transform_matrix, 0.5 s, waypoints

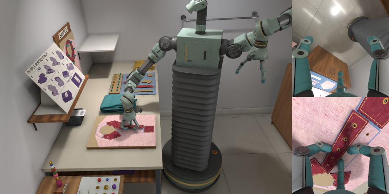R 424 -370 28, 0 0 -100, 95 31 0, 40, tips 0 -32 133, 22 14 131, -22 14 132. L 308 331 481, 0 0 -100, 0 -100 0, 142, tips 0 82 147, 71 -41 147, -71 -41 147. Base. Camera 1513 193 1073, -78 -31 -55, -34 94 -5
right matrix: -0.311 0.950 -0.001 0.424 0.950 0.311 0.002 -0.370 0.002 -0.001 -1.000 0.028; gripper: 0.040; thumb: 0.000 -0.032 0.133; index: 0.022 0.014 0.131; middle: -0.022 0.014 0.132
left matrix: 1.000 0.000 -0.002 0.308 0.000 -1.000 -0.001 0.331 -0.002 0.001 -1.000 0.481; gripper: 0.142; thumb: 0.000 0.082 0.147; index: 0.071 -0.041 0.147; middle: -0.071 -0.041 0.147
base: 0.000 0.000 0.000

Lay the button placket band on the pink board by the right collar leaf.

right matrix: -0.311 0.950 -0.002 0.424 0.950 0.311 0.003 -0.369 0.003 -0.001 -1.000 0.030; gripper: 0.054; thumb: 0.000 -0.034 0.135; index: 0.031 0.017 0.136; middle: -0.031 0.018 0.136
left matrix: 1.000 0.000 -0.002 0.308 0.000 -1.000 -0.002 0.331 -0.002 0.002 -1.000 0.481
